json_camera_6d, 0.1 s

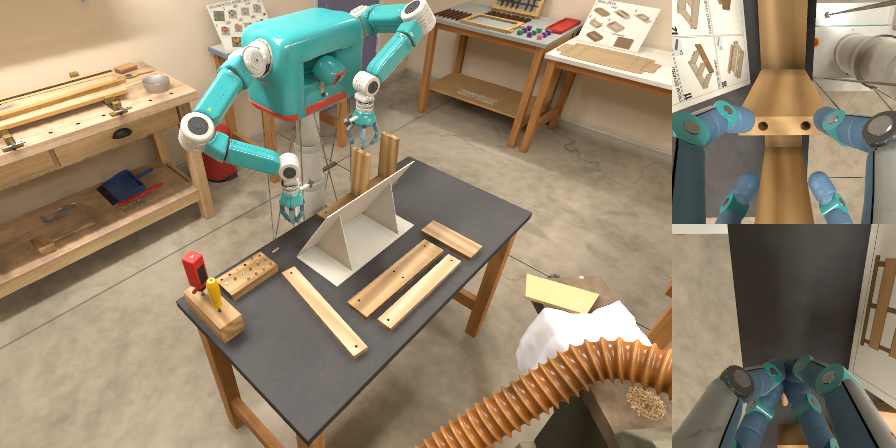R -148 -17 1469, 0 76 65, 1 65 -76, 0, tips 0 -6 125, 7 0 124, 0 7 124, -8 0 124. L 96 -301 1539, -2 76 65, -100 -1 -2, 56, tips 0 35 123, 34 0 123, 0 -34 123, -34 0 123. Base. Camera 1033, 1 -76 -65
{"right": {"position": [-0.148, -0.017, 1.469], "rotation": [1.000, -0.008, 0.012, 0.014, 0.650, -0.760], "gripper": 0.000, "thumb": [0.000, -0.006, 0.125], "index": [0.007, 0.000, 0.124], "middle": [0.000, 0.007, 0.124], "ring": [-0.008, 0.000, 0.124]}, "left": {"position": [0.096, -0.301, 1.539], "rotation": [0.008, 0.648, -0.761, -1.000, -0.010, -0.019], "gripper": 0.056, "thumb": [0.000, 0.035, 0.123], "index": [0.034, 0.000, 0.123], "middle": [0.000, -0.034, 0.123], "ring": [-0.034, 0.000, 0.123]}, "base": [0.000, 0.000, 0.000]}

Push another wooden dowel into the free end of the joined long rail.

{"right": {"position": [-0.161, -0.001, 1.461], "rotation": [1.000, -0.010, 0.016, 0.019, 0.651, -0.759], "gripper": 0.005, "thumb": [0.000, -0.012, 0.123], "index": [0.013, 0.000, 0.123], "middle": [0.000, 0.012, 0.123], "ring": [-0.012, 0.000, 0.123]}, "left": {"position": [0.096, -0.301, 1.539], "rotation": [0.009, 0.648, -0.761, -1.000, -0.010, -0.019], "gripper": 0.055, "thumb": [0.000, 0.035, 0.123], "index": [0.034, 0.000, 0.123], "middle": [0.000, -0.034, 0.123], "ring": [-0.034, 0.000, 0.123]}, "base": [0.000, 0.000, 0.000]}
